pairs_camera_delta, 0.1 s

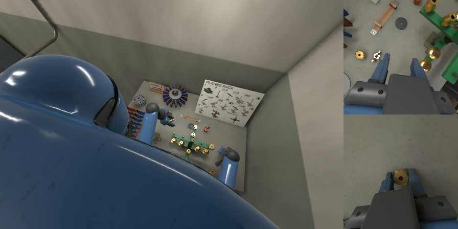R 382 281 858, 22 22 95, 77 56 -31, 36. L 3 50 823, 49 36 80, 14 87 -48, 50. Base. Camera 1752, 0 -48 -88

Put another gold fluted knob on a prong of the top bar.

R: position x=+0 y=-3 z=-6 grip=-12 | L: position x=-1 y=-2 z=+4 rotation rx=+0.0 ry=-0.9 rz=-0.6 | base forward=+0 left=+0 turn_left=+0.0
